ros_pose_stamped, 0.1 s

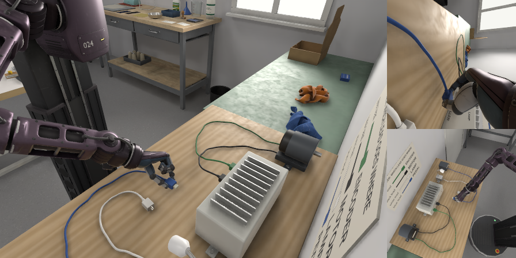R 484 -198 39, 67 -13 -73, 20 98 0, 8, tips 13 24 104, 13 52 105, 6 37 54, -8 34 49, -18 34 44. Camera 704 -568 537, -30 74 -59, 92 40 3
pose: {position: {x: 0.4842, y: -0.1978, z: 0.0389}, orientation: {x: 0.092, y: 0.925, z: -0.034, w: 0.367}}
gripper: {position: 0.0081}
thumb: {thumb_x: 0.0128, thumb_y: 0.0236, thumb_z: 0.1041}
index: {index_x: 0.0132, index_y: 0.0516, index_z: 0.1052}
middle: {middle_x: 0.0058, middle_y: 0.0370, middle_z: 0.0544}
ring: {ring_x: -0.0078, ring_y: 0.0336, ring_z: 0.0493}
little: {little_x: -0.0180, little_y: 0.0343, little_z: 0.0443}

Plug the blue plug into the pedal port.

pose: {position: {x: 0.5264, y: -0.2173, z: 0.0504}, orientation: {x: 0.115, y: 0.924, z: -0.038, w: 0.364}}
gripper: {position: 0.0000}
thumb: {thumb_x: 0.0161, thumb_y: 0.0523, thumb_z: 0.0913}
index: {index_x: 0.0188, index_y: 0.0225, index_z: 0.0901}
middle: {middle_x: 0.0058, middle_y: 0.0369, middle_z: 0.0538}
ring: {ring_x: -0.0079, ring_y: 0.0336, ring_z: 0.0487}
little: {little_x: -0.0178, little_y: 0.0345, little_z: 0.0436}
